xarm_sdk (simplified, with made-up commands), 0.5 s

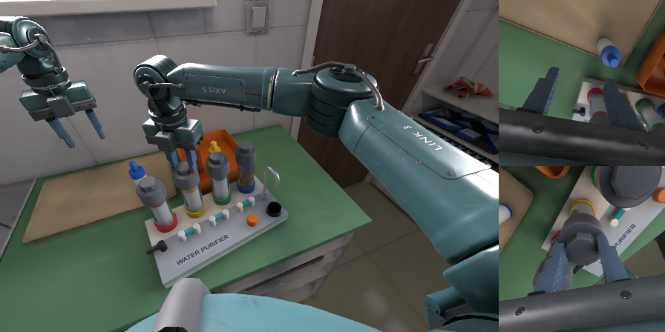R 510 39 1013, 0 0 -100, -46 -89 0, 36. L 612 256 1065, 0 0 -100, 31 -95 0, 54. Base. Camera 109 -21 1360, 71 -18 -68, -25 -97 0
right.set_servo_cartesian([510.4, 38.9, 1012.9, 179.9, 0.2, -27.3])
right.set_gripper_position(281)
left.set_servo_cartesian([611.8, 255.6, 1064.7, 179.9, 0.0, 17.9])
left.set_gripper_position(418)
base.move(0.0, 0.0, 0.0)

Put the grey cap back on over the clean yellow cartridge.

right.set_servo_cartesian([510.6, 41.2, 1011.7, 179.9, 0.2, -90.8])
right.set_gripper_position(205)
left.set_servo_cartesian([612.2, 256.1, 1064.3, 179.9, 0.1, 17.9])
base.move(-0.1, 0.0, 0.0)
